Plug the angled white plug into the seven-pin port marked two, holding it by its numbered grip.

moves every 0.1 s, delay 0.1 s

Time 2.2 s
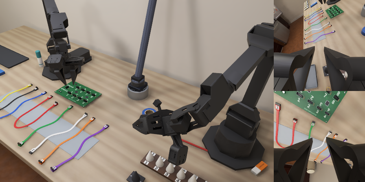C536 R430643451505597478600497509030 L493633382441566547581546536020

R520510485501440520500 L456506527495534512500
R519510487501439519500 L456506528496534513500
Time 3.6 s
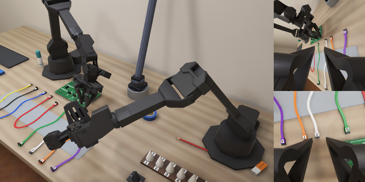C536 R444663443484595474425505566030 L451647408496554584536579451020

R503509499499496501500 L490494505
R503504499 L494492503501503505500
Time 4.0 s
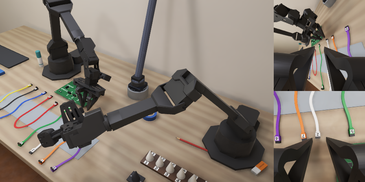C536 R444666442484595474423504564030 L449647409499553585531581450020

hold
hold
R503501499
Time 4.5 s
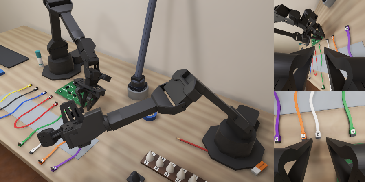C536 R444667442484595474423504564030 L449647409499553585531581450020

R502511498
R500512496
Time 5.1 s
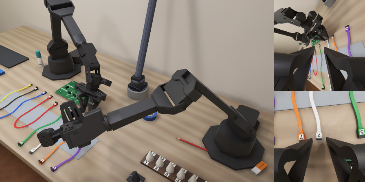C536 R445672441484595473422505563030 L449647409499553585531581450020

hold
hold
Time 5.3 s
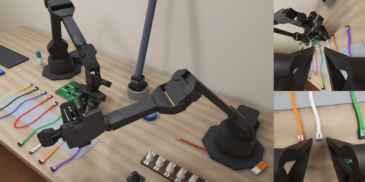C536 R444673441484595473422505563030 L449647409499553585531581450020

R500498498
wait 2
R500498498499500500470
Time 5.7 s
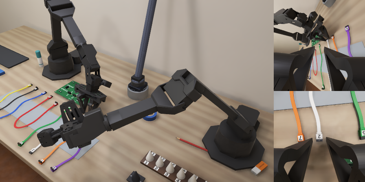C536 R444673441484595473422505563030 L449647409499553585531581450020

hold
hold
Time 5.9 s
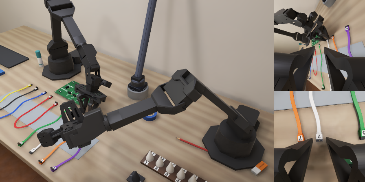C536 R444673441483595473422504563020 L449647409499553585531581450020

hold
hold
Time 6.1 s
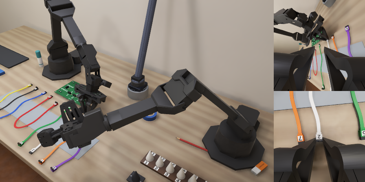C536 R444673441483595473422504563013 L449647409499553585531581450020

hold
R502492498499500499500 L498491504
R504481497498500498500 L498490507500501503500
R506471496495501495500 L498491513499501503500
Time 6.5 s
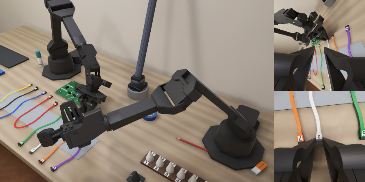C536 R444673441483595473422504563013 L449647409499553585531581450020

R509460496490504491500 L498494519
R513452493483510484500 L498502527498501502500
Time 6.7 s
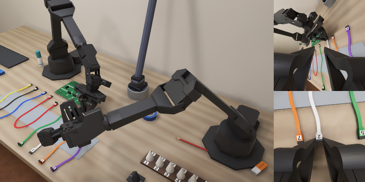C536 R444671441484595472423505563013 L449648411499553585531581450020

R516452492477515476500 L498511534498502501500
R517455490474517471500 L498515538498502500500
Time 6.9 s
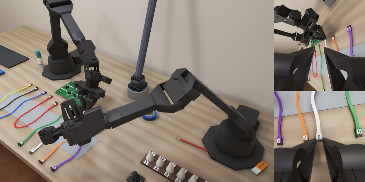C536 R446665441489593465428517568013 L449650414500554584531580449020

R516461488475515470500 L499516537498502500500
R514466486480511474500 L499514531
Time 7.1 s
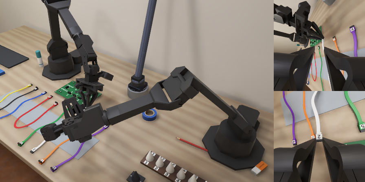C536 R448660439499589454441537572013 L449653420501555584531579447020

R512471484486506481500 L498508522
R508477485491503489500 L497503513499500501500
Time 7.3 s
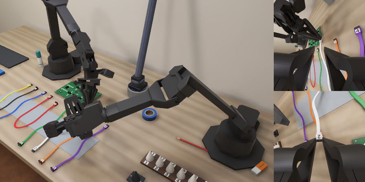C536 R451656437507583445452551571013 L449656426502556583531578446020

R503485488495501495500 L497499507
R501488492 L498497504
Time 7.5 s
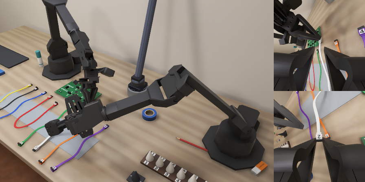C536 R451655436510581443455555570013 L449657427503556583531578446020

R502489493 L498495502500500501500
hold
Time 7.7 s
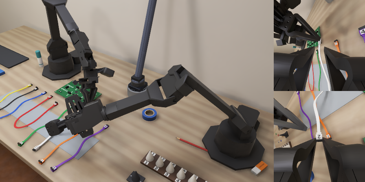C536 R451655435510581442456556570013 L449658428503556583531578446020

hold
hold
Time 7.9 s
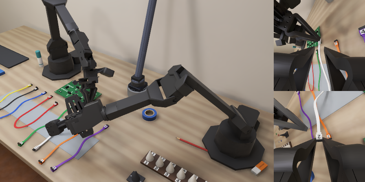C536 R451655435511581442456556570013 L449658428503556583532578446020

hold
hold
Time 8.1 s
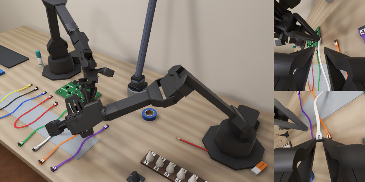C536 R451655435511581442456556570013 L449658428503556582532578446020

hold
hold
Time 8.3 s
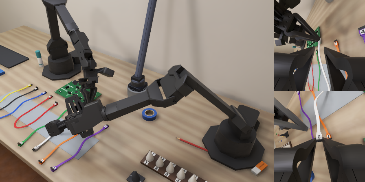C536 R451655435511581442456556570013 L449658428503556582532578446020

hold
hold
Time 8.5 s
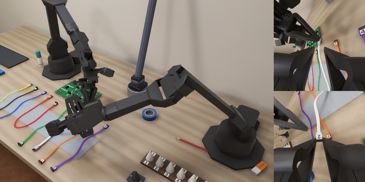C536 R451655435511581442456556570013 L449658428503556582532578446020

hold
hold
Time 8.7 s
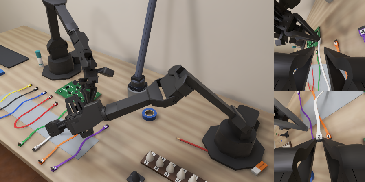C536 R451655435511581442456556570013 L449658428503556582532578446020

R502489492498500499500
R503488488
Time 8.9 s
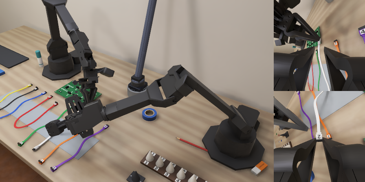C536 R451655435511581442455556570013 L449658428503556582532578446020

R503486483499500499500
R502486480500501498500
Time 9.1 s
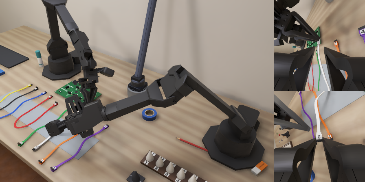C536 R452653433511581442455556569013 L449658428503556582532578446020

R502485480
R501486482
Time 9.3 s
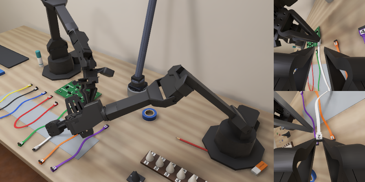C536 R452652431511581443455555570013 L449658428503556582532578446020

R502487485
R502488488
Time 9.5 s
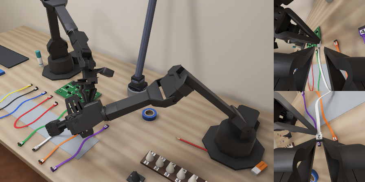C536 R452651429511581443455555570013 L449658428503556582532578446020

hold
R502490493
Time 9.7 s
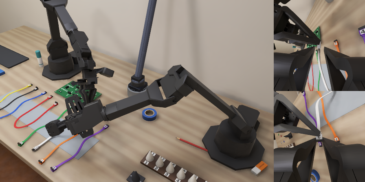C536 R452651428511581443456555570013 L449658428503556582532578446020

hold
hold
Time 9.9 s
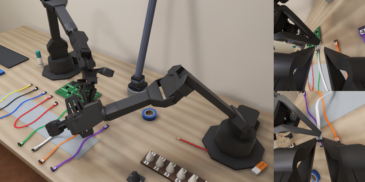C536 R452650428511581443456555570013 L449658428503556582532578446020

hold
R501493495
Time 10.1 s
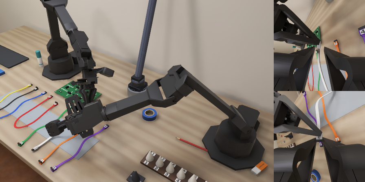C536 R452650428511581443456555571013 L449658428503556582532578446020

L498493502500500502480
hold
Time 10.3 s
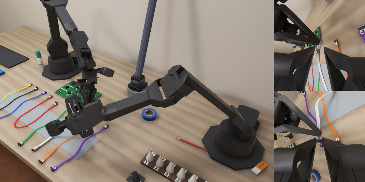C536 R452650428511581443456555571013 L449658428503556582532578446016

hold
L498493501
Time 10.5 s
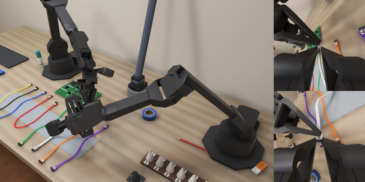C536 R452651428511582443456555571013 L449658428503556583532578446006

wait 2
R501491495498500499513
hold
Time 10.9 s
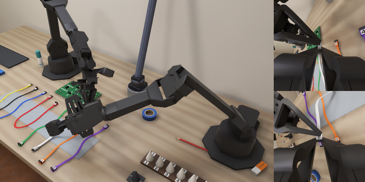C536 R452651428511582443456555571013 L449658428503556583532578446006

hold
hold
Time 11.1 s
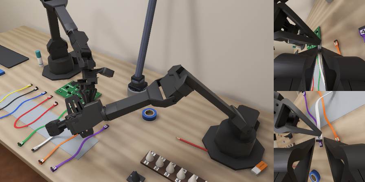C536 R452651428511582443455555571026 L449658428503556582532578446006

R501490498 L497492501501499501500
R501486502 L497490500503496499500
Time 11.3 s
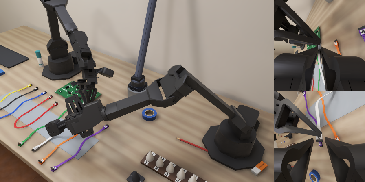C536 R452651428511582443455555571026 L449658428503557582532578446006

R500482505497501499500 L497487500506492495500
R499478508 L497483500509487490500
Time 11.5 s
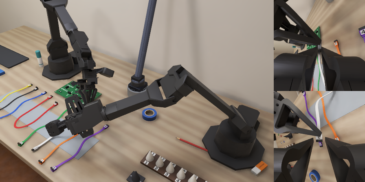C536 R452651428510582443456555571026 L449658428503556583534578447006

R499475508495500499500 L498481500513481484500
R498475506495500500500 L499482502517476478500
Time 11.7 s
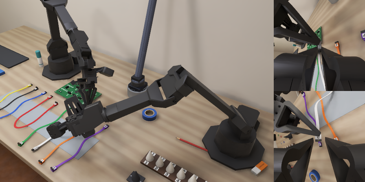C536 R451649429510582443456555571026 L449658428501551586544577454006

R497478504 L500481503521472473500
R496481501496501500500 L500479504522470470500
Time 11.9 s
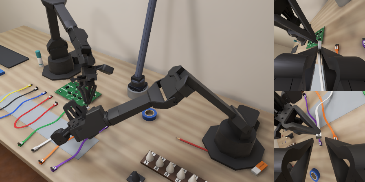C536 R451647430509581442456556570026 L449659429496544590562572468006

R496484499 L500478505523469469500
R497485498 L501478507522469469500
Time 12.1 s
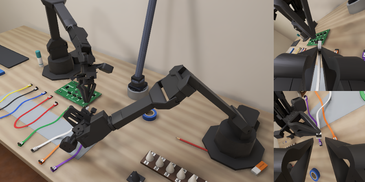C536 R450646430508580441456556570026 L450659430488534593579560488006

L501478509522469469500
L500479509522469468500
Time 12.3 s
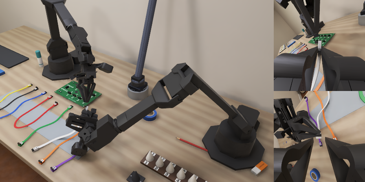C536 R450646430508580441456556570026 L451658431478526594589546508006

R498487498 L502486510524469462500
L504492512525469457500
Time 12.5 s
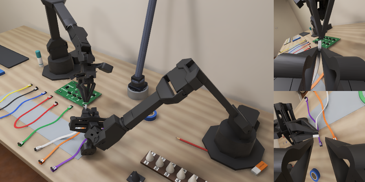C536 R450646430508580441455556570026 L450654430465520591590533528006

L505497515527470454500
L507500518527470453500
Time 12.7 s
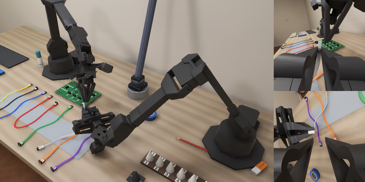C536 R450646430508580441455556570026 L450653430452516586588509547006

L506499519527471455500
L506499519527471455500
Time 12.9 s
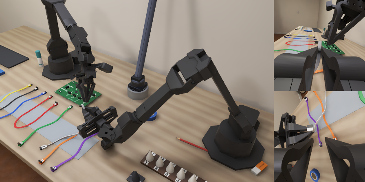C536 R450646430508580441455556570026 L450653431441517579577483561006

L503493516523473463500
L499485508517475471500
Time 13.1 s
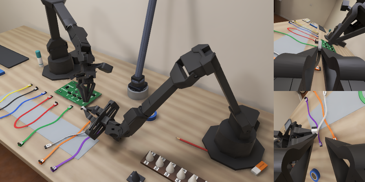C536 R450646430508580441455556570026 L451656434435524573558453567006

L496480501513478479500
L496481498510483485500
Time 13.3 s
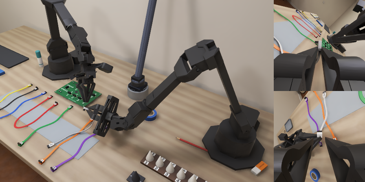C536 R450646430508580441455556570026 L451656436430529566538438568006

L497482499507488491500
hold
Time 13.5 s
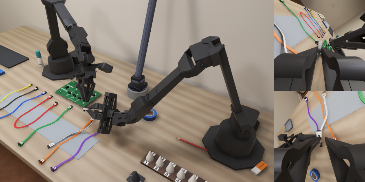C536 R450646430508580441455556570026 L451656435428533561526431568006

L498483501502496500500
hold
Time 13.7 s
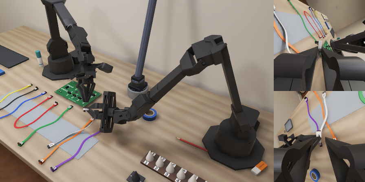C536 R450646430508580441455556570026 L451656435427535558520429568006

hold
hold
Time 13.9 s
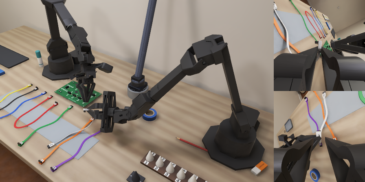C536 R450646430508580441455556570026 L451656435426535558519429568006

hold
R499490494
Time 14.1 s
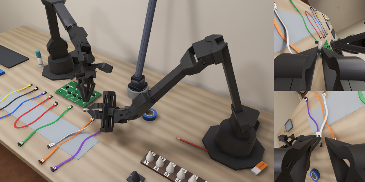C536 R450646430508580441455556570026 L451656435426535558519429568006

R500494489497501499500
R500498485
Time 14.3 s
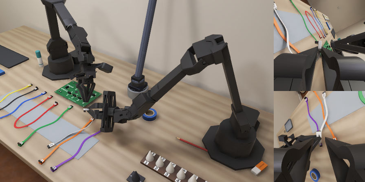C536 R450646430508580441455556570026 L451656435426535558519429568006

R501503483497502499500
R501504484
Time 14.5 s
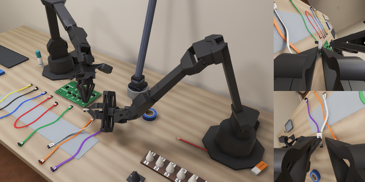C536 R449647428507580440456556570026 L451656435426535558519429568006

R501502486
R502499488
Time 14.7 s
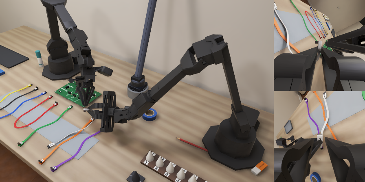C536 R449649427507580440457556570026 L451656435426535558519429568006

R502497490
hold
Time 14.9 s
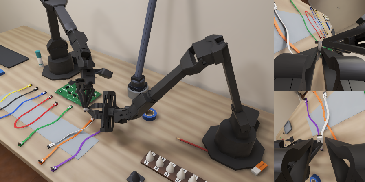C536 R449650426507580440456556570026 L451656435426535558519429568006

R502494493
hold
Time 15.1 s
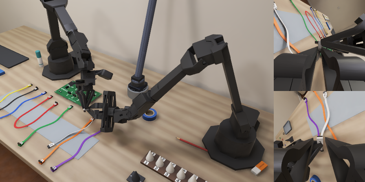C536 R449651425507580440456556570026 L451656435426535558519429568006

hold
hold
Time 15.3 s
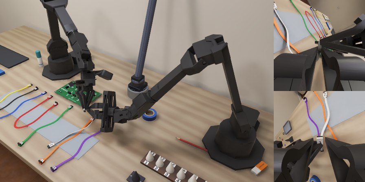C536 R449651425507580440456556570026 L451656435426535558519429568006

R502491494497501499474
hold
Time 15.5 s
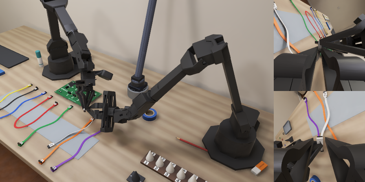C536 R449651425507580440456556570022 L451656435426535558519429568006

hold
hold
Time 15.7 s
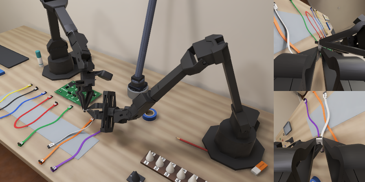C536 R449651425506580440457556570013 L451656435426535557519429568006

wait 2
L499484503501500503512
hold
